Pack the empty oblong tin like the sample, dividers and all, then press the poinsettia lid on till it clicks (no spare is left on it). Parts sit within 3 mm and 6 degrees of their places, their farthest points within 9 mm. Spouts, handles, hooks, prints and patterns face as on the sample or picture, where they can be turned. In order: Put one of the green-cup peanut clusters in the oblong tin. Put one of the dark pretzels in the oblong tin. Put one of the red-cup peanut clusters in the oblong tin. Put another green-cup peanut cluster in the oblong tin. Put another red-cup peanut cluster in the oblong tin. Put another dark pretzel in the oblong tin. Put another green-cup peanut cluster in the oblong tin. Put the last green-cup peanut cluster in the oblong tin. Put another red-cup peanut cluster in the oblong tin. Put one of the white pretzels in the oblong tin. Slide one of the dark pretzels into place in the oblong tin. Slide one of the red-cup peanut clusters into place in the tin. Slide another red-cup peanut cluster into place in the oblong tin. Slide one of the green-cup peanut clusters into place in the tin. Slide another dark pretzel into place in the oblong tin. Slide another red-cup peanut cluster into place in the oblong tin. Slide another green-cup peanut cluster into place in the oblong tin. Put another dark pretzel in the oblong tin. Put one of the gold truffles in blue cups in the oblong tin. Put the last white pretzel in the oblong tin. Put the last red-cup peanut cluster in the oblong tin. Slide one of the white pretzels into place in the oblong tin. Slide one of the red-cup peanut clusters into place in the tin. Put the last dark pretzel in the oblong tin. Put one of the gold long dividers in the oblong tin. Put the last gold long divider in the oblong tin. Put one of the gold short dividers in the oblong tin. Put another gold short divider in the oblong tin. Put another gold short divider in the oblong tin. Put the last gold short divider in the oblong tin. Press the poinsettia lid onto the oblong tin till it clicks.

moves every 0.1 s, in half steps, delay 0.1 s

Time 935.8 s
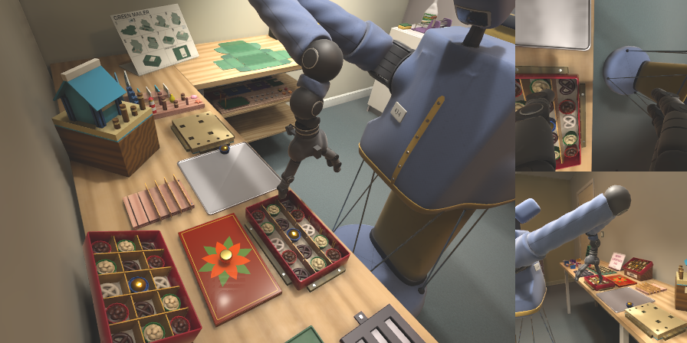C540 R545648414519598510585478549152t500411677i515592676m485591676e497532505

Rt500522506i500483504m500483504
Rt500523505i500482504m500482504
Rt500521503i500482503m500482503
Rt500516501i500482502m500482502
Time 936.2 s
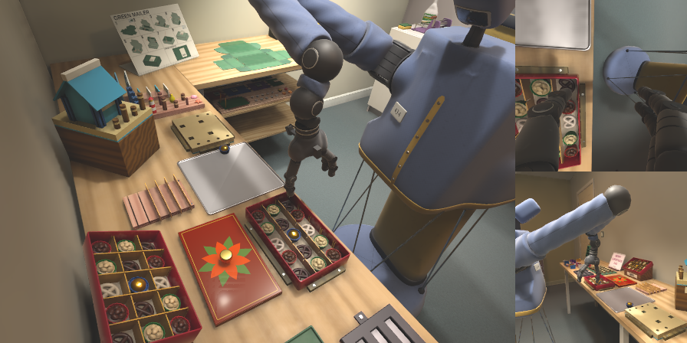C540 R545648414519598510585478549110t500439686i515571681m485571681e497532505

R501498497t500511500i500482501m500482501
R491498497t500508499i500482500m500482500
R473500496t500508499i500482499m500483499
R438502492499500503500t500509498i500483498m500483498
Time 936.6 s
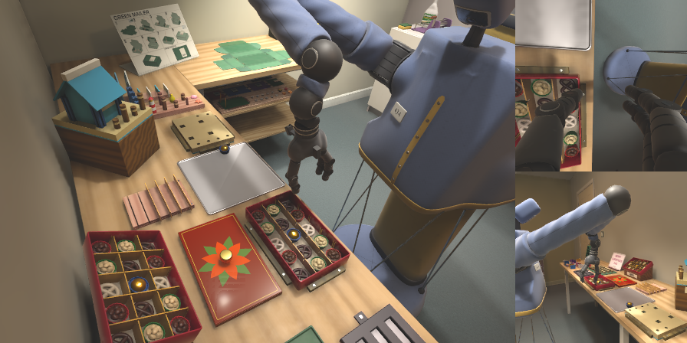C540 R544648414519598510585478549071t500456687i515549683m485549683e497532505

R404504491t500509498i500483498m500483498e511478514
R381504489499500506500t500509497i500483497m500483497e521460510
R374502486497500507500t500508497i500484497m500485497e515472505
R372502485497500507500t500508496i500489497m500488497e503496501
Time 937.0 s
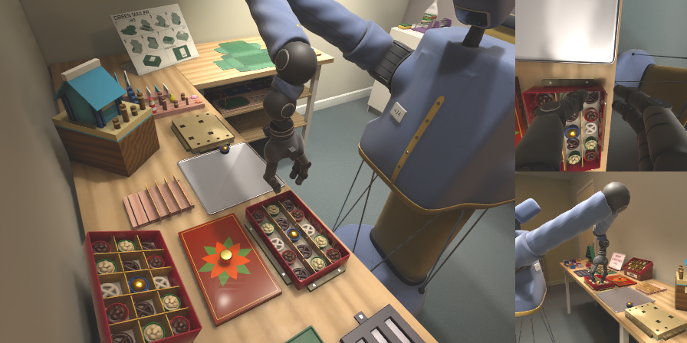C540 R526649413518598509585480549039t500467684i515528681m485528681e499528507

R367504486497498507500t500508496e497506495
R367504486497498507500t500508495i500497499e495508489
R370504486497500507500t500507496m500499500e495508482
R371504488497500507500e495510477
